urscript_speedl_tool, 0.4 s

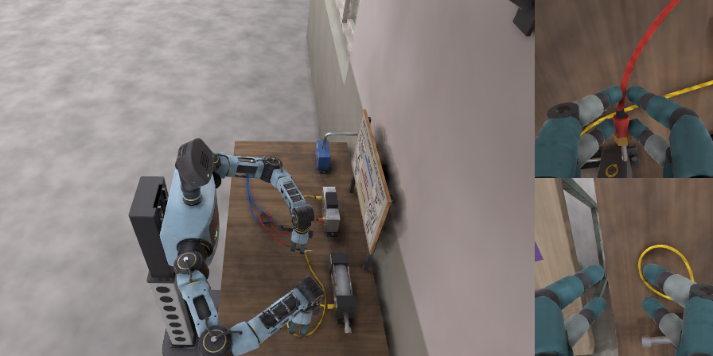R 112 1303 581, -13 99 1, 10 1 100, 36, tips 18 -26 131, 19 26 131, -19 26 131, -19 -27 131. L 146 1393 944, -2 100 1, 21 0 98, 2, tips 19 10 132, 19 -9 132, -19 -15 131, -19 11 131. Base. Camera 2342, 1 72 69, 100 -1 0

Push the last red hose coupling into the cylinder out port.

speedl(in_tool([0.000, -0.001, 0.000, -0.01, 0.00, 0.00]), a=5) # right
rq_move(175) # right
set_thumb([0.000, 0.000, 0.000]) # right
set_index([0.000, 0.000, 0.000]) # right
set_middle([0.000, 0.000, 0.000]) # right
set_ring([0.000, 0.000, 0.000]) # right
speedl(in_tool([-0.080, -0.051, 0.081, -0.01, -0.01, -0.28]), a=5) # left
rq_move(255) # left
set_thumb([0.000, 0.000, 0.000]) # left
set_index([0.000, 0.000, 0.000]) # left
set_middle([0.000, 0.000, 0.000]) # left
set_ring([0.000, 0.000, 0.000]) # left
set_base([0.000, 0.000, 0.000])
